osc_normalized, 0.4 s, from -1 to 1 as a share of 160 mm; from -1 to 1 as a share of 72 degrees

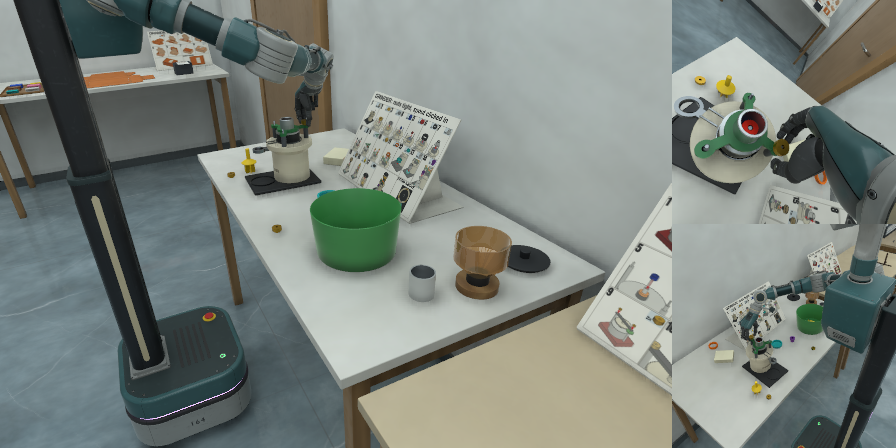R 544 50 937, -1 -2 -100, 3 100 -2, 31, tips 15 24 124, 24 70 125, 6 70 125, -10 40 66, -21 39 59. Base. Camera 29 -1288 1333, 36 80 -48, 90 -43 -4

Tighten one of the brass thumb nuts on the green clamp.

[0.006, 0.001, 0.002, 0.009, 0.006, 0.442, 0.75, -0.001, 0.056, 0.000, -0.003, -0.038, 0.000, 0.000, -0.052, -0.002, 0.000, 0.000, 0.000, 0.000, 0.000, 0.000, 0.000, 0.000, 0.000]
